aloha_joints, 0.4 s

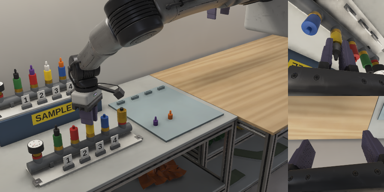R joints 72 52 -78 132 81 -96 78, 380 -202 1057, 0 0 -100, 0 100 0, 94. L joints 70 82 -106 99 80 -55 41, 369 539 873, 0 0 -100, -35 94 0, 16. Torso joints 416. Base. Camera -408 1152 1428, 60 -67 -44, -75 -66 -1
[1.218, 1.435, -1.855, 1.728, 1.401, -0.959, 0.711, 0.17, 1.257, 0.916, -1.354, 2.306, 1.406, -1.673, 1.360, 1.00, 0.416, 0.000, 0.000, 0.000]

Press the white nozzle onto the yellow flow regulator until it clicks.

[1.218, 1.435, -1.855, 1.728, 1.401, -0.959, 0.711, 0.35, 1.257, 0.916, -1.354, 2.305, 1.406, -1.672, 1.359, 1.00, 0.416, 0.000, 0.000, 0.000]
